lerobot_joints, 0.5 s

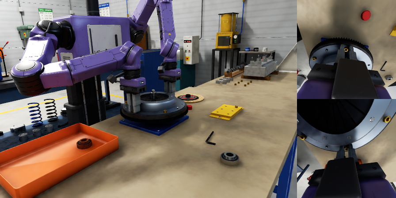R joints 54 41 113 119 -71 -125 24, 405 -113 93, 0 0 -100, 100 1 0, 15. L joints 142 -2 20 121 -19 -29 139, 403 129 92, 0 0 -100, 100 1 0, 15. Torso joints 787. Base. Camera 983 -679 361, -64 72 -28, 76 65 -5
{"right_j1.pos": 54.2, "right_j2.pos": 41.3, "right_j3.pos": 112.8, "right_j4.pos": 119.3, "right_j5.pos": -70.6, "right_j6.pos": -124.7, "right_j7.pos": 23.7, "right_grip.pos": 16, "left_j1.pos": 141.9, "left_j2.pos": -1.6, "left_j3.pos": 19.9, "left_j4.pos": 120.6, "left_j5.pos": -18.9, "left_j6.pos": -29.2, "left_j7.pos": 138.9, "left_grip.pos": 16, "t1.pos": 786.9, "forward.pos": 0.0, "left.pos": 0.0, "turn_left.pos": 0.0}

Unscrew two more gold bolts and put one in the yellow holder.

{"right_j1.pos": 55.0, "right_j2.pos": 39.7, "right_j3.pos": 111.5, "right_j4.pos": 119.2, "right_j5.pos": -70.6, "right_j6.pos": -124.8, "right_j7.pos": 25.4, "right_grip.pos": 16, "left_j1.pos": 141.1, "left_j2.pos": -2.9, "left_j3.pos": 21.2, "left_j4.pos": 118.6, "left_j5.pos": -17.5, "left_j6.pos": -30.4, "left_j7.pos": 139.9, "left_grip.pos": 16, "t1.pos": 786.9, "forward.pos": 0.0, "left.pos": 0.0, "turn_left.pos": 0.0}
